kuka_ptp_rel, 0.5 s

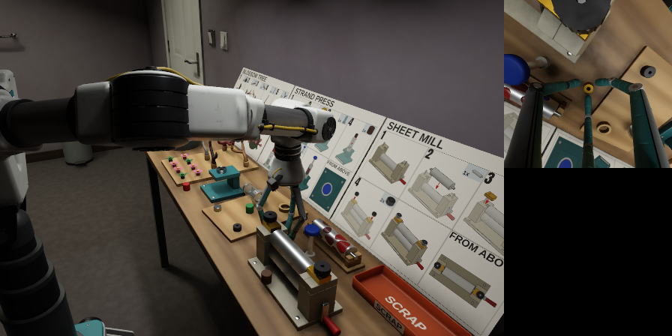R joints 110 41 -122 73 -72 73 103, 642 -261 15, 0 0 -100, -22 98 0, 35, tips 0 -24 199, 21 12 199, -20 12 199. Torso joints 298. Base. Camera 305 -928 533, 32 85 -42, 93 -36 0

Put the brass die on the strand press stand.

GRIP(25.3)
SET_thumb({thumb_x 0.0, thumb_y 5.5, thumb_z 0.0})
SET_index({index_x -4.3, index_y -2.1, index_z -0.1})
SET_middle({middle_x 4.3, middle_y -2.4, middle_z -0.2})
